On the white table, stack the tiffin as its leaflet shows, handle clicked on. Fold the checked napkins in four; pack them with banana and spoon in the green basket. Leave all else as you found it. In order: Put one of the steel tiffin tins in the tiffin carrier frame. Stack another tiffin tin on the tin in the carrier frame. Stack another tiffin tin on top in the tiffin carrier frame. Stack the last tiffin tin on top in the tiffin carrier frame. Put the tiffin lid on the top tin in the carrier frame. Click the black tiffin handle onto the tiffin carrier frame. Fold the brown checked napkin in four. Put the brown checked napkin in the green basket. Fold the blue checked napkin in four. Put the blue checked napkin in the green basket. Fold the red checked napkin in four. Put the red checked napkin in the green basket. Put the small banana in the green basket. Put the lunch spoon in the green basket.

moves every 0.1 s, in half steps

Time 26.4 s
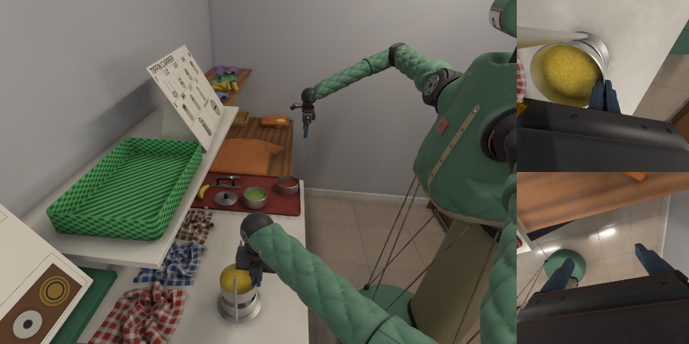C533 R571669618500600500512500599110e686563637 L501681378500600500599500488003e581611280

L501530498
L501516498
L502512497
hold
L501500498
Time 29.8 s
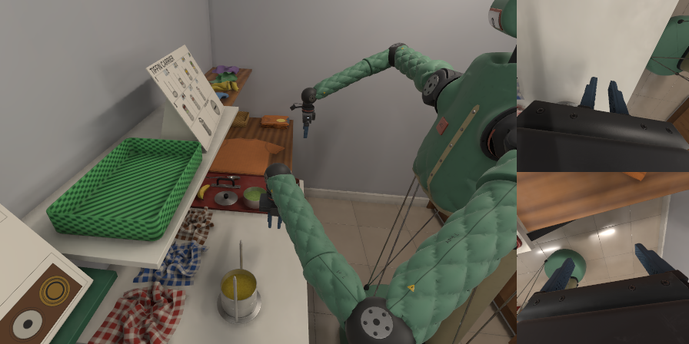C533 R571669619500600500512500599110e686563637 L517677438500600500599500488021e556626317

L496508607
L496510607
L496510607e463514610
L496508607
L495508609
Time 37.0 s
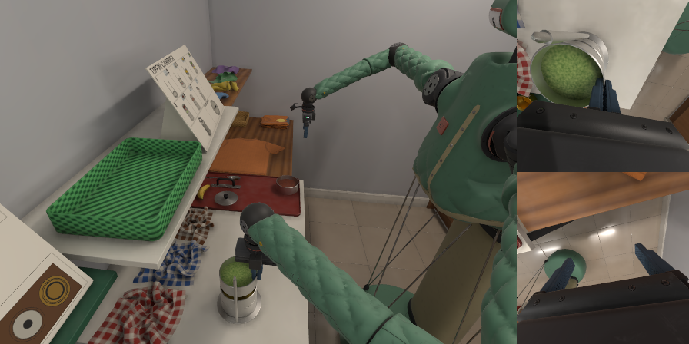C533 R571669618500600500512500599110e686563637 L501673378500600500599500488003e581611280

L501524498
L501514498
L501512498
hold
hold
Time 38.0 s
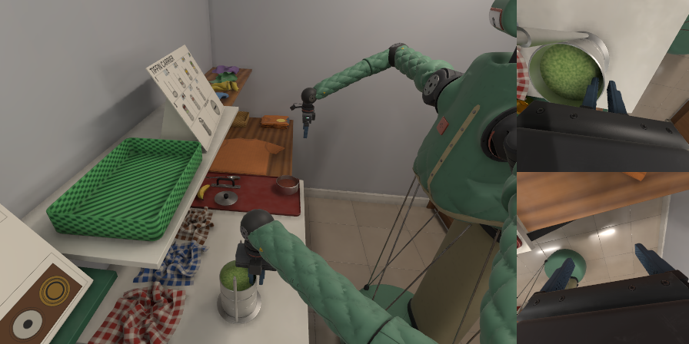C533 R571669618500600500512500599110e686563637 L501677377500600500599500488017e582613280

hold
hold
L503484499
L503470499e491488503
L506456499
L513450499500500500503
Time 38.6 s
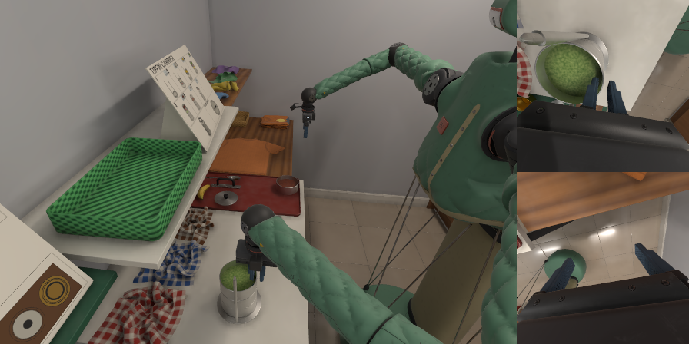C533 R571669619500600500512500599110e686563637 L501672378500600500599500488017e581610280

L533456501
L557468505500500500504
L569482516
L569490531
L561498557
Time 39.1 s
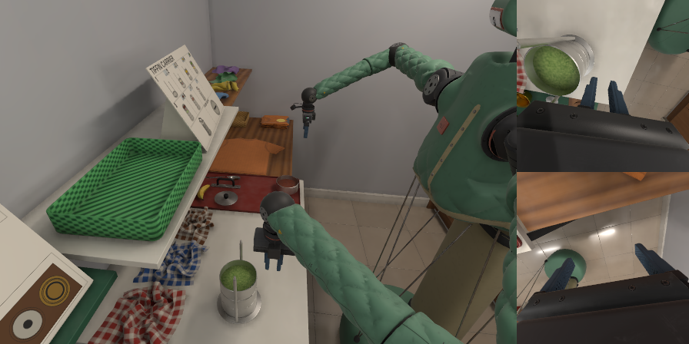C533 R571669618500600500512500599110e686563637 L514665382499600500599501488021e585608276

L549504580
L538510597e446536557
L530512601
L527512601
L529512603
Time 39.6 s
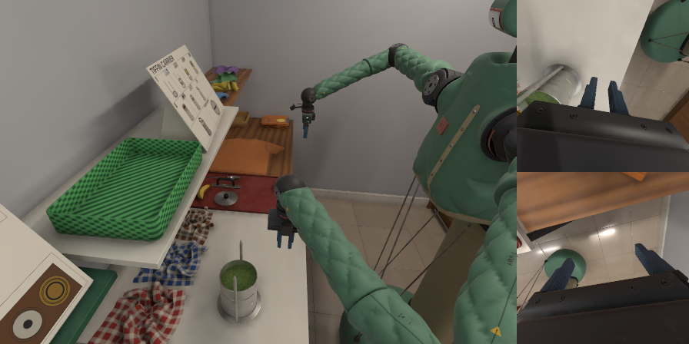C533 R571669619500600500512500599110e686564637 L523668406500600500599500488021e573617289

L529512605
L528512604
L526512606
L526512603
L528512604
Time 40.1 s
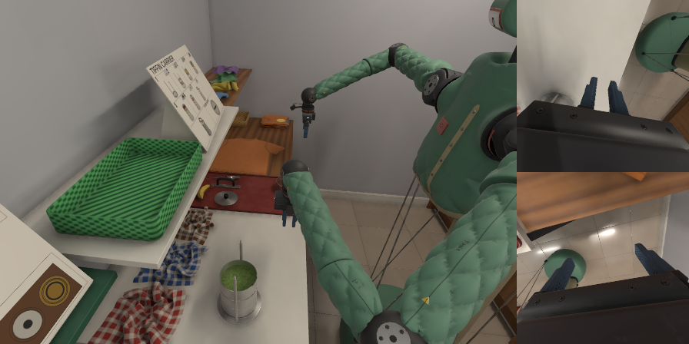C533 R571669619500600500512500599110e686563637 L530671433500600500599500488021e561628311

L529514605e458532600
L528512604
L528510604
L528512604
L528512604
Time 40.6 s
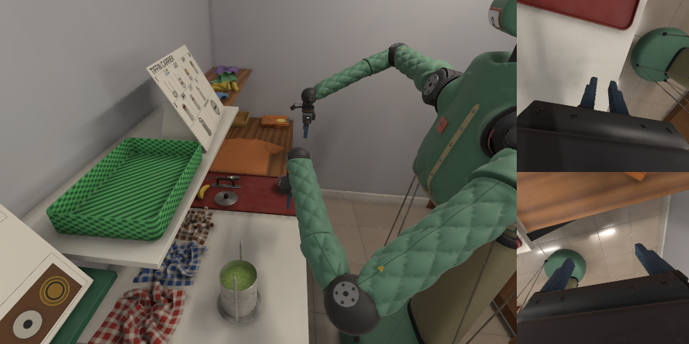C533 R571669619500600500512500599110e686563637 L536675461500600500599500488021e551636337

L526512603
L527512601
L527510601
L527512601
L529512603
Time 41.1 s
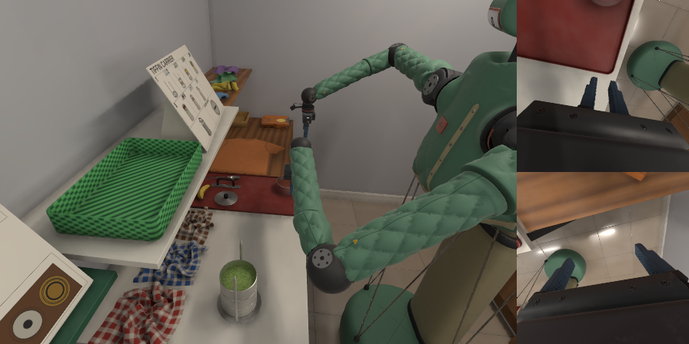C533 R571669619500600500512500599110e686563637 L543679488500600499599500488021e547642363

L528512604
L526510606
L528510604e501504610
L527512601
L524512595
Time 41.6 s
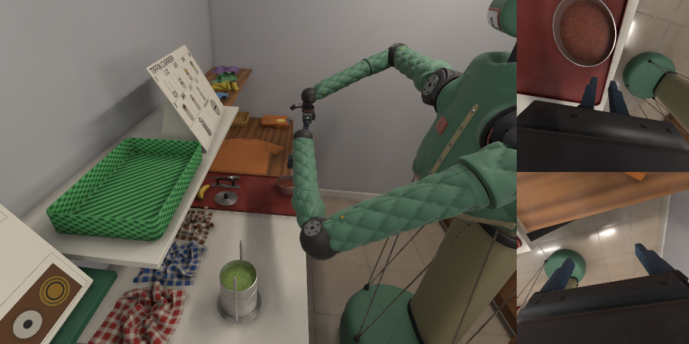C533 R571669619500600500512500599110e686563637 L549683516500600499599500488021e548644391

L521522575
L517532553
L509544526
L505548511
L500542500
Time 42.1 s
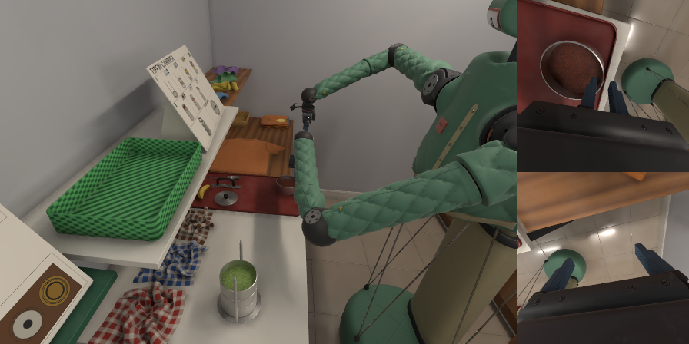C533 R571669618500600500512500599110e686563637 L552693529500600500599500488021e551647402

L503532499
L501516498
hold
hold
hold
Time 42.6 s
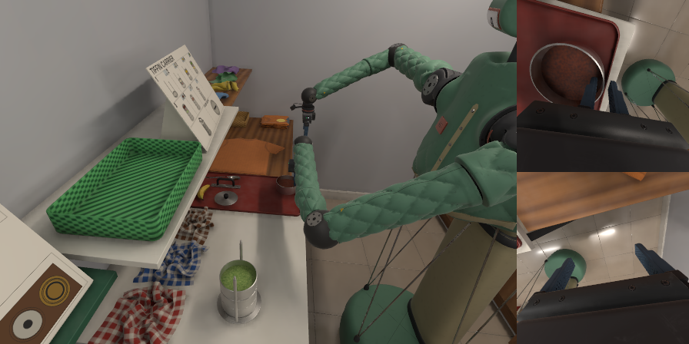C533 R571669619500600500512500599110e686563637 L552697529500600500599500488021e553649402

L501496498500500500478
hold
hold
hold
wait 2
L502484497
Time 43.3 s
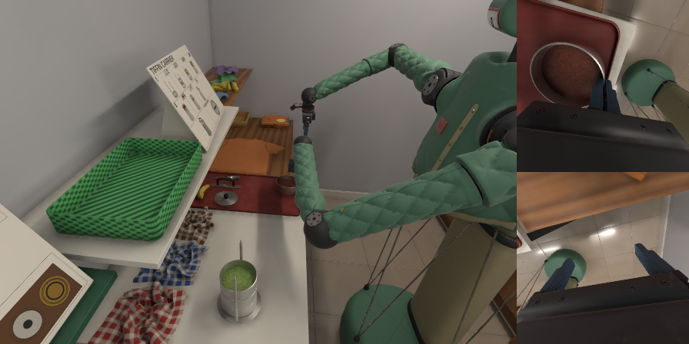C533 R571669618500600500512500599110e686563637 L552697529500600500599500488003e553649402

L502470497
L501450498
L501436496
L497428486
L492430470
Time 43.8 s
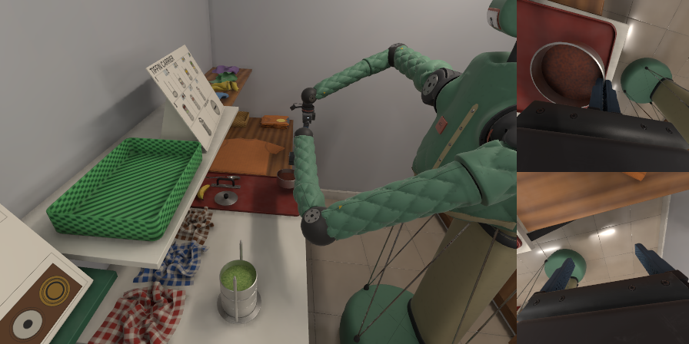C533 R571669619500600500512500599110e686563637 L552685528500600500599500488003e550645402

L484442445e477476462
L475450424e478478441
L469456411e476474425
L468458405e464446419
L470462406e465442417
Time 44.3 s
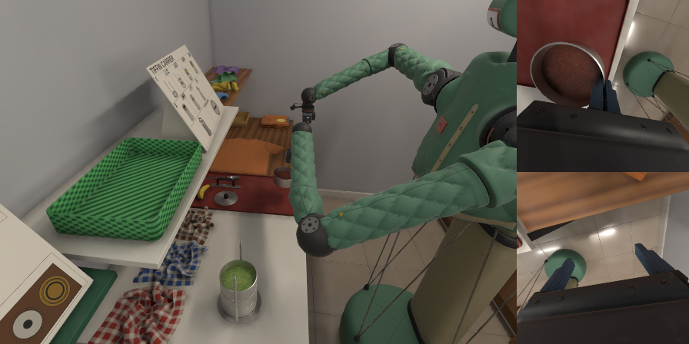C533 R571669618500600500512500599110e686563637 L546673509500600500599500488003e543637384

L469462408e479458418
L470462406e491474418
L469460408
L468460405
L468460405
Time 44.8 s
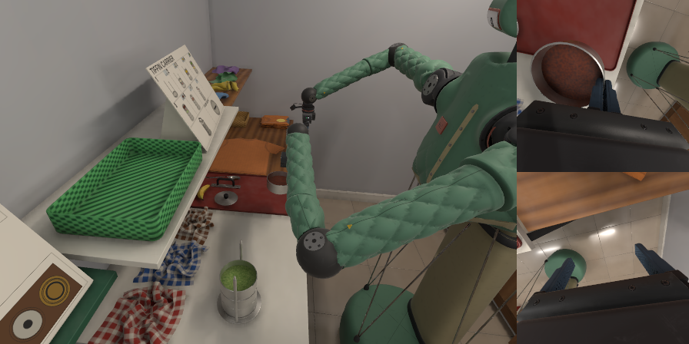C533 R571669618500600500512500599110e686563637 L537664485500600500599500488003e541629360

L470462406
L469462408
L467460407
L468460405
L468462405
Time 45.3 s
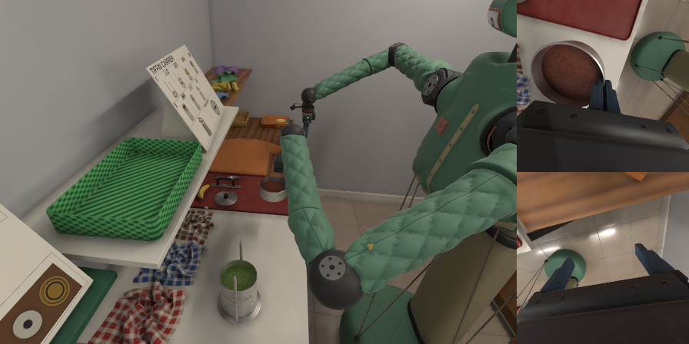C533 R571669618500600500512500599110e686563637 L529655461500600500599500488003e544622338

L470464403
L468464402
L468468405
L468470402e527468426
L468474402e531470427
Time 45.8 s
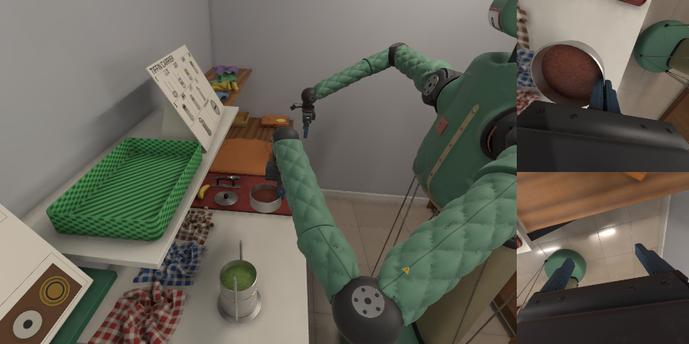C533 R571669618500600500512500599110e686563637 L520647437500600500599500488003e551614316

L470478403e533472431
L468482402e537474433
L469486401
L469488401
L469492401
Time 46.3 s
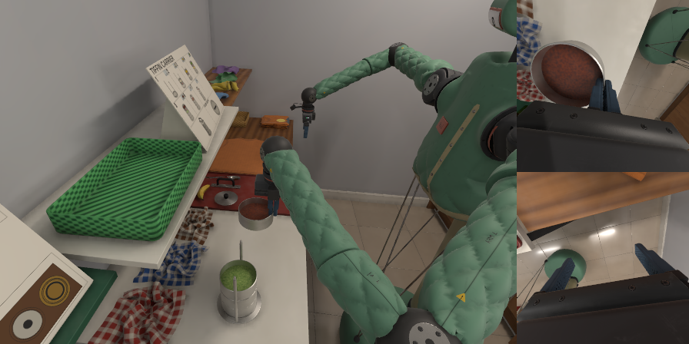C533 R571669618500600500512500599110e686563637 L512644411500600500599500488003e562607297

L467492400
L467494400
L469494401
L472494407
L477494421
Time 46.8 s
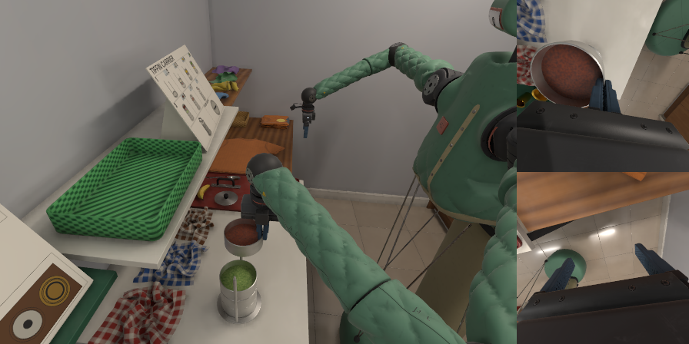C533 R571669618500600500512500599110e686563637 L504643386500600500599500488003e574602282

L482496441
L487496459
L495496479
hold
hold
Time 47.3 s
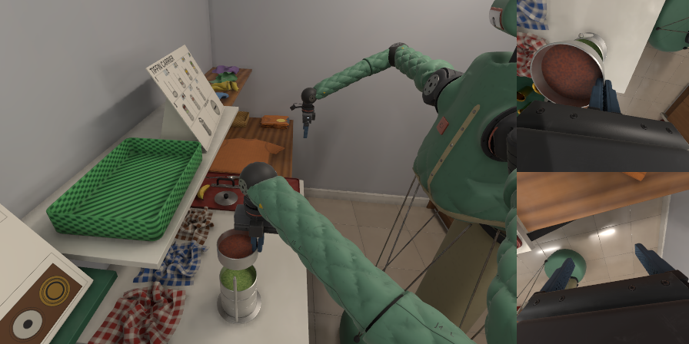C533 R571669619500600500512500599110e686563637 L501643378500600500599500488003e578600278

L501506498e496502502
L502518497502500501500e494502505
L502536497
L502546497
L501554498
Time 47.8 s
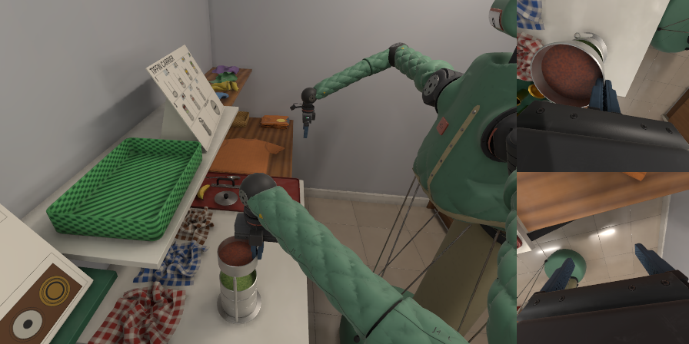C533 R571669618500600500512500599110e686563637 L501651377500600500599500488003e579601278

L501558498
L503554499
L504548498
L501532498
L502520497
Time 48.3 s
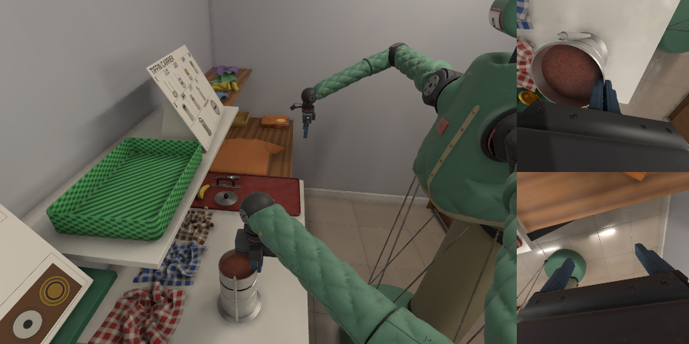C533 R571669618500600500512500599110e686563637 L501664378500600500599500488003e580606279

L501512498
L501510498
L501504498
hold
hold
L502502497500500500515
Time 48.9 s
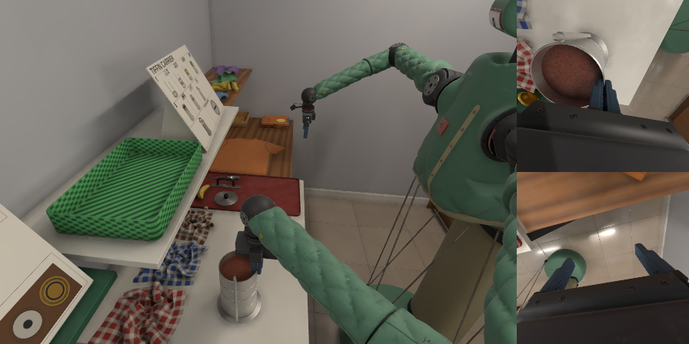C533 R571669619500600500512500599110e686563637 L501666378500600500599500488003e581607279

hold
hold
hold
L501498498
hold
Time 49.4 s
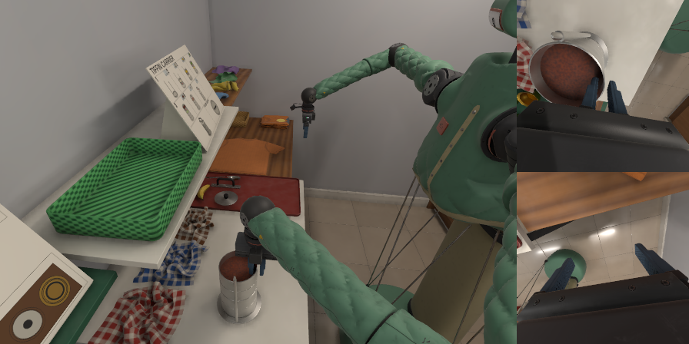C533 R571669618500600500512500599110e686563637 L501666378500600500599500488018e581607279

hold
hold
L502484497
L502470497
L501454498
L504446501
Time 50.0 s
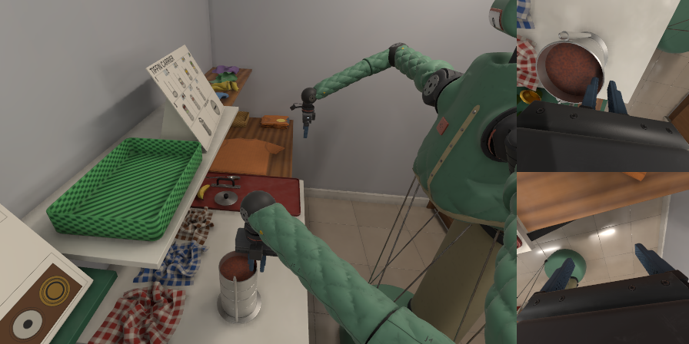C533 R571669618500600500512500599110e686563637 L501661377500600500599500488018e580606279

L514444512
L523450526
L535462548e472496522
L538474568501500498509
L532490588
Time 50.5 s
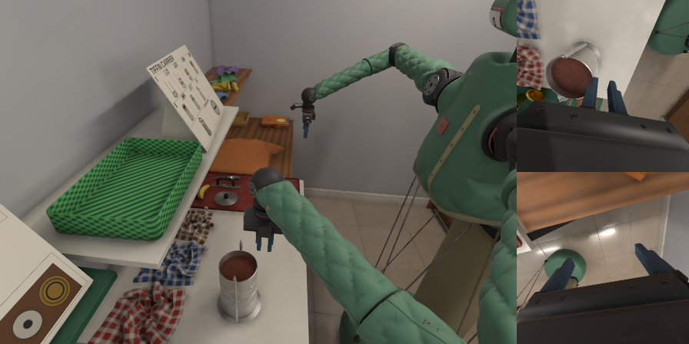C533 R571669619500600500512500599110e686563637 L507650387500600500599500488018e576603282

L518504600500500500517
L507514609
L501518608500500500504
L498520605
L493524605e439530592
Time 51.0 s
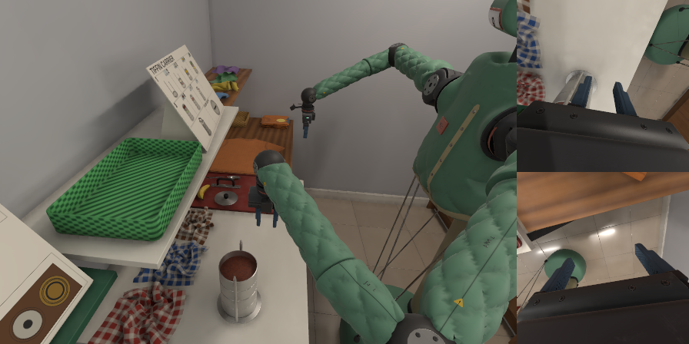C533 R571669619500600500512500599110e686563637 L508654415500600500599500488039e561612301

L485530599502500501500
L480532603
L477538601
L473540598
L471540594
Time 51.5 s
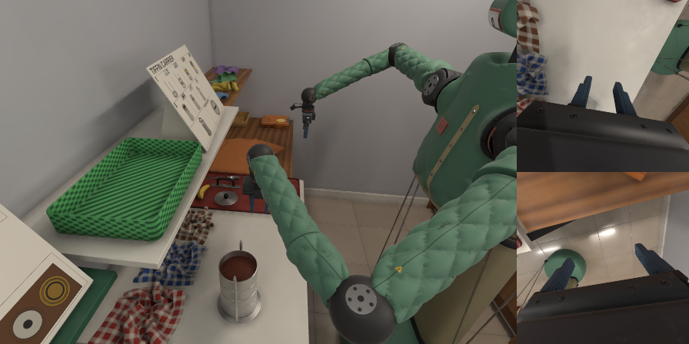C533 R571669619500600500512500599110e686563637 L502664441500600500599500488039e549620324

L472540593
L472538593
L471538594
L470540596e473512610
L472542597
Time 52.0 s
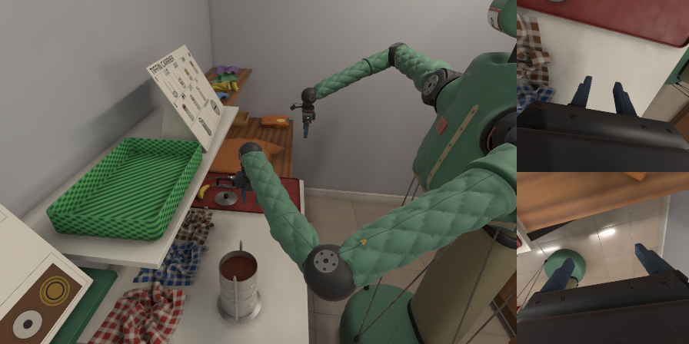C533 R571669618500600500512500599110e686563637 L495673464501600500599499488039e541625349

L470540596
L468538592
L462538590
L455534583
L449532574
